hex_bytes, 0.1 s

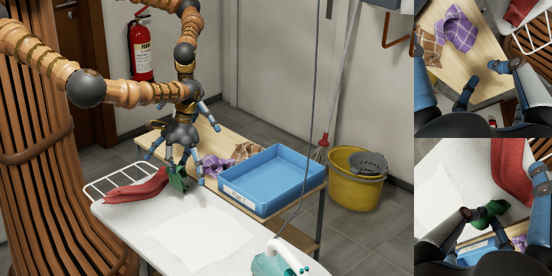R -139 1124 1655, -22 95 -21, 54 30 78, 6, tips 0 0 176, 120 0 175, 0 26 175, -120 0 175. L -96 1086 1923, 0 100 0, -63 0 -78, 34, tips 0 27 179, 146 0 157, 0 -27 179, -146 0 158. Base. Camera 2124, -1 52 86, 100 2 0

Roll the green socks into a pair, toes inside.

8027FE7858628057FAFFF80080080080180080C8008008007FF80080C7FE7FB801800800800D31800800800800800800800800800800800800800800800
